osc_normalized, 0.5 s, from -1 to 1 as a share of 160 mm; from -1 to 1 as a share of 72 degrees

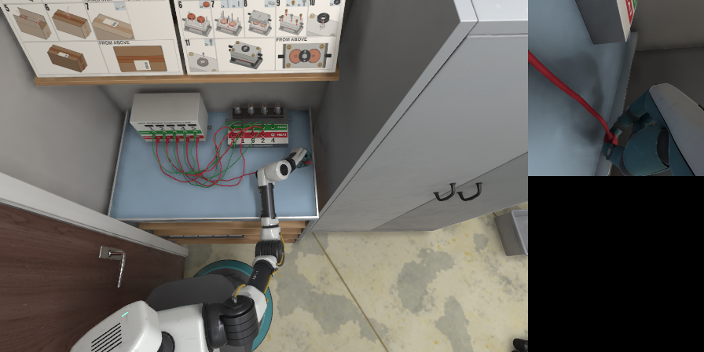R 549 -539 926, -17 -65 -74, 95 -32 7, 0, tips 15 39 124, 16 60 126, 6 44 67, -10 40 59, -21 39 54. Base. Camera 99 -282 2094, 34 -5 -94, -19 -98 -1

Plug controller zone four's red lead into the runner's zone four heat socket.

[0.158, 0.271, 0.332, 0.289, -0.295, -0.149, 0.99, -0.012, -0.088, 0.056, -0.019, 0.087, 0.062, 0.001, 0.008, -0.027, -0.005, 0.010, -0.012, -0.004, 0.008, -0.015, 0.000, 0.000, 0.000]
